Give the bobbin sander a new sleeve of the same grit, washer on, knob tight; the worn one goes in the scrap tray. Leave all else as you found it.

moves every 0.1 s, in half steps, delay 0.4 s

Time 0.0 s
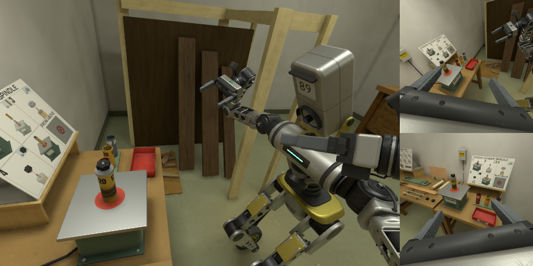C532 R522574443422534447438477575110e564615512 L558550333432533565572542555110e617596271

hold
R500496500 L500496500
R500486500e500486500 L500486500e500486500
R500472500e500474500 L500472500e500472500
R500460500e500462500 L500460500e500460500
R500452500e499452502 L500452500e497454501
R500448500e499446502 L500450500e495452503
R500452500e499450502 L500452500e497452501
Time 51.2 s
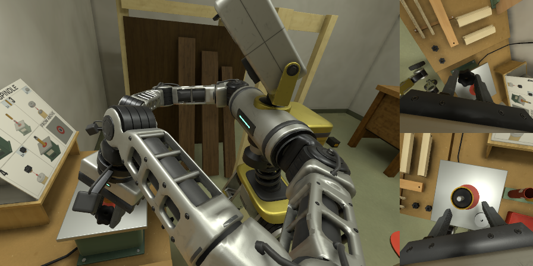C532 R449611360475595481440500580070e475575440 L466590310471595496411474538036e533552263

hold
R500500500500502500495
hold
R500502500500500500495
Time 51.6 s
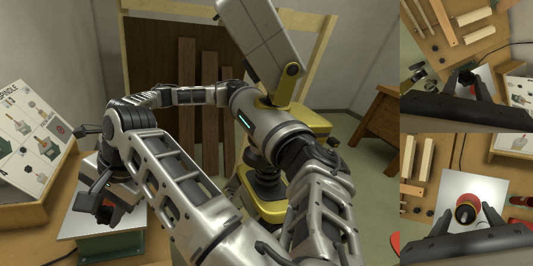C532 R444612356474595480440500580070e474575436 L466590310471595496411474538036e533552262

hold
R500500502500500500495
hold
R500500500500500500495
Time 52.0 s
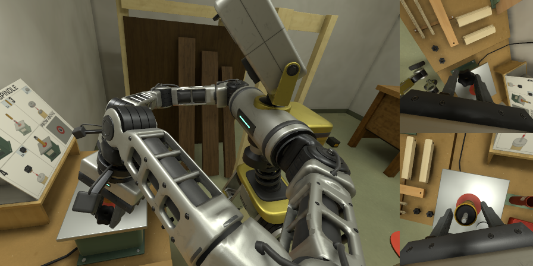C532 R444612356474595480440500580065e474575436 L466590310471595496411474538036e533552262

hold
R500500500500500500495
hold
R500500500500500500496
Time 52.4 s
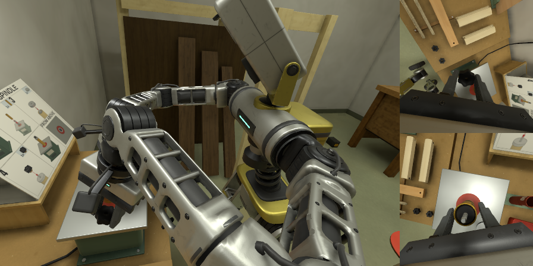C532 R444612356474594480440500580055e474575436 L466590310471595496411474538036e533552262

hold
hold
R500484500
R500466500
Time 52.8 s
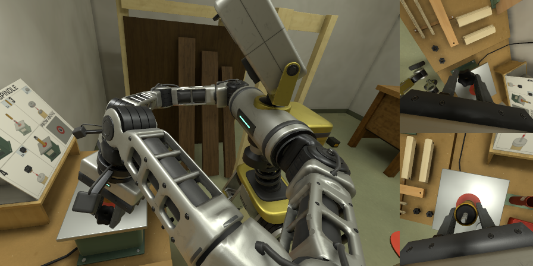C532 R444612356474594480440500580045e474575436 L466590310471595496411474538036e533552262

R500442500
R500426500
R500416500
R500412500
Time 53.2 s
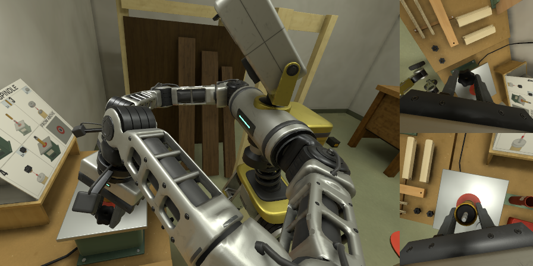C532 R444609356474594480440500580044e474574436 L466590310471595496411474538036e533552262

R500412500
R500412502500502500500
R500408510500510500500e505438493
R502410526500516500500e509426509
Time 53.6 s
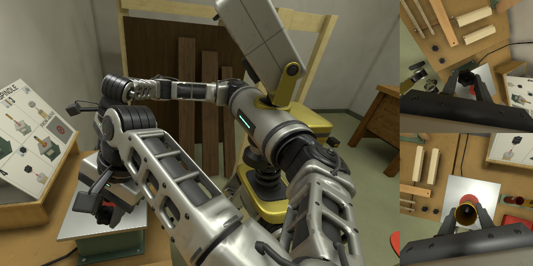C532 R444593356474594480440500580044e473567434 L466590310471595496411474538036e533552262

R503440560500518500500e511438549
R504476590500518500500e513462585
R502502605500518500500e515482599
R504518605500518500500e517504597
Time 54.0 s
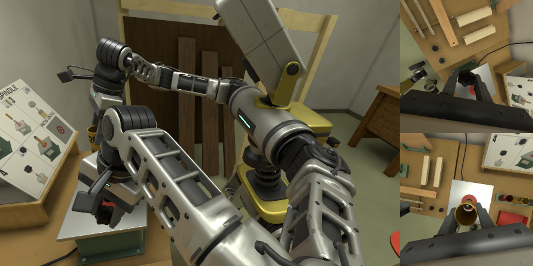C532 R444573358473594481444500583044e474555432 L466590310471595496411474538036e533551262

R505532600502516500500
R505542596502516498500
R504550594500516498500
R504556590500516500500
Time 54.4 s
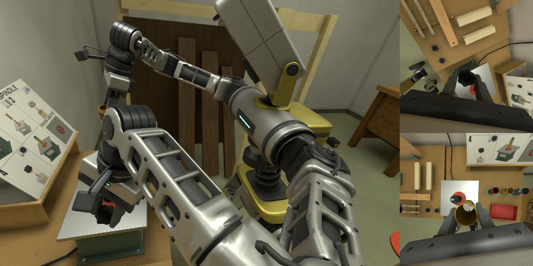C532 R445569377470594485456500590044e477545447 L466589311471595496411474538036e533551262

R503558589502516500500
R505558588502516500500
R505558588500516500500
R504558590500516500500
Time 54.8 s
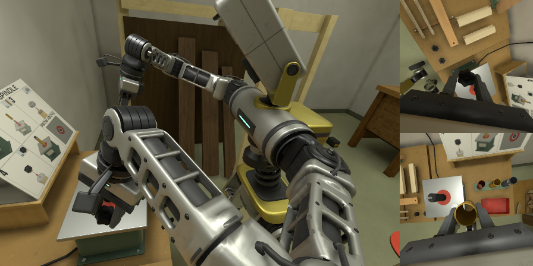C532 R446579398469594489467500594044e482551466 L466590310471595496411474538036e533551262

R503560589500516500500
R505562584500516498500
R503570576502518498500
R502578568502518500500
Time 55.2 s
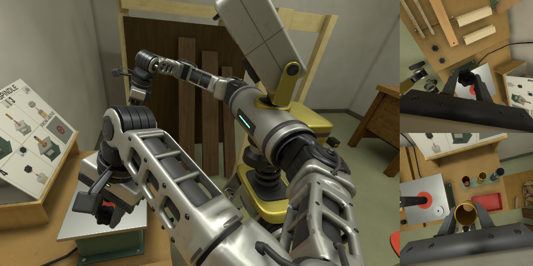C532 R447591417467594493479500598044e492559483 L466590310471595496411474538036e533551262

R502588554500518500500
R502594540500518500500
R502596524500516500500
R502588512500514500500
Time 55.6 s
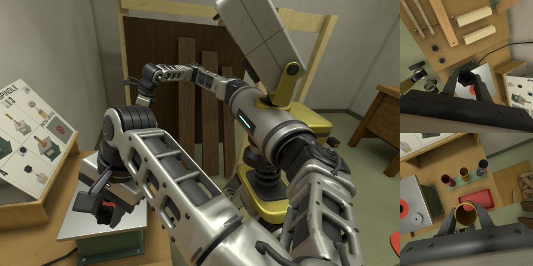C532 R448606435468595497492500600044e505564494 L467590310471595496411474538036e533551262

R501566504500512502500
R500544500500508502500
R500520500
hold
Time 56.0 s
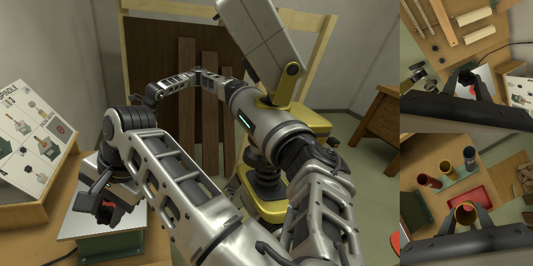C532 R449626442468595501504500600044e511568498 L466590310471595496411474538036e533551262

R500500500
hold
R500502500
R500512500
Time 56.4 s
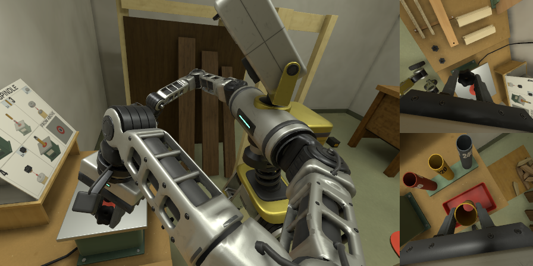C532 R449634443467594503509500600044e510571498 L466590310471595496411474538036e533551262

R500528500
R500548500
R500558500
R500552500
R500538500
R502528500
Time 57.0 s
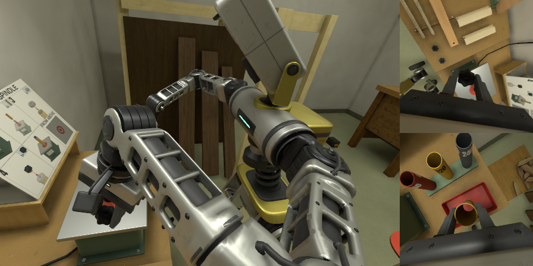C532 R449637443467594503509500600044e510572497 L466590310471595496411474538036e533551262

R500520500
R500512500
hold
hold
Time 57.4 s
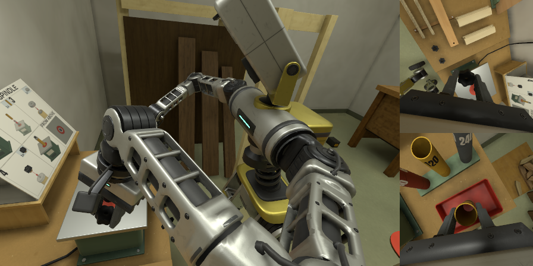C532 R449648443467594503509500600044e509575496 L466590310471595496411474538036e533551262

R502504500500500498522
hold
hold
hold
